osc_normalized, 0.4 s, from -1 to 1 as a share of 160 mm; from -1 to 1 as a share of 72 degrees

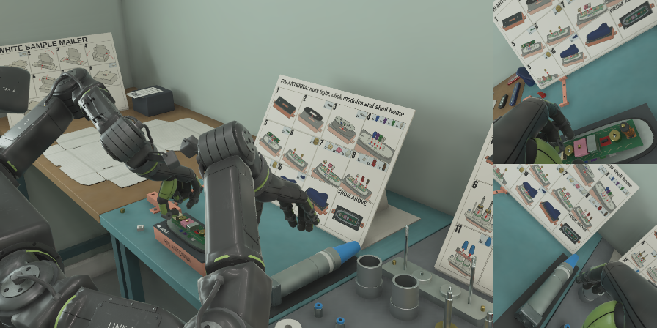R 410 -274 153, 0 1 -100, 98 18 1, 96, tips 15 -12 123, 21 106 124, 4 106 125, -13 107 122, -28 104 102. L 394 6 89, 1 -1 -100, -97 -26 0, 14, tips 17 -26 106, 18 -66 107, 7 -44 73, -10 -40 65, -22 -39 59. Base. Camera -93 -928 641, 53 75 -40, 80 -59 -6

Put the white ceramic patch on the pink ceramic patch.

[0.000, 0.000, 0.000, 0.000, 0.000, 0.000, -1.00, 0.000, 0.000, 0.000, 0.000, 0.000, 0.000, 0.000, 0.000, 0.000, 0.000, 0.000, 0.000, 0.000, 0.000, 0.000, -0.121, 0.507, -0.145, 0.000, 0.005, 0.314, 0.68, 0.000, 0.000, 0.000, 0.000, 0.000, 0.000, -0.006, 0.000, 0.006, 0.000, 0.000, 0.000, 0.000, 0.000, 0.000, 0.000, 0.000, 0.000]
